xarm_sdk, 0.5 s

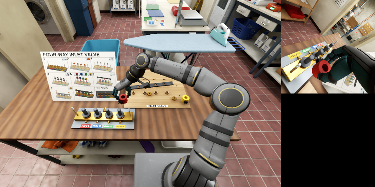R 398 252 1013, -1 5 -100, -24 97 5, 37, tips 13 13 104, 20 62 105, 5 63 106. Base. Camera 18 159 1481, 65 1 -76, 1 -100 0
arm.set_servo_cartesian([398.5, 252.5, 1012.7, 177.1, 0.0, -166.0])
arm.set_gripper_position(386)
arm.move_thumb(12.8, 13.4, 104.5)
arm.move_index(19.7, 62.2, 105.1)
arm.move_middle(5.4, 62.9, 105.5)
base.move(0.0, 0.0, 0.0)

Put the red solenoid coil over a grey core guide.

arm.set_servo_cartesian([362.8, 332.8, 1008.9, 177.0, -0.1, -136.8])
arm.set_gripper_position(215)
arm.move_thumb(13.6, 27.9, 102.4)
arm.move_index(19.1, 55.5, 104.4)
arm.move_middle(5.5, 55.5, 103.6)
base.move(0.0, 0.2, 0.0)
